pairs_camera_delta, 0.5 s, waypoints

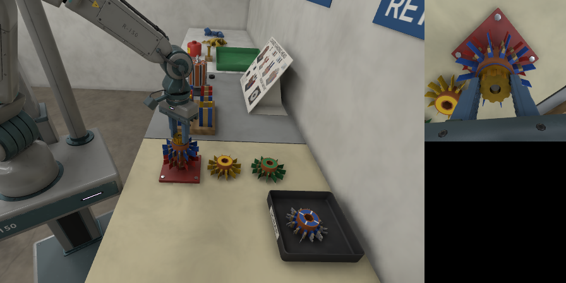R -99 -17 696, -4 80 60, -80 -39 46, 36. Base. Camera 551, 4 -80 -60

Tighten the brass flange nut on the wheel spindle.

position x=+1 y=-1 z=+0 rotation rx=-0.9 ry=+16.9 rz=+12.8 grip=-34 | base forward=+0 left=+0 turn_left=-0.1
